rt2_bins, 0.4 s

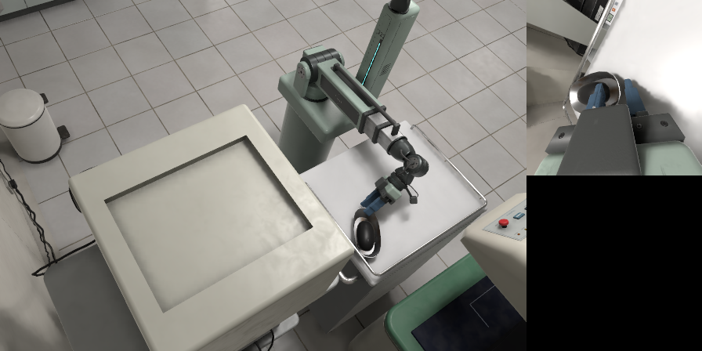R 270 587 958, 73 1 -68, -49 -69 -53, 38. Camera 1084 924 2341, -35 -38 -85, -84 54 10

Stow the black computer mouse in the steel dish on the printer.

0 129 129 122 128 128 128 255
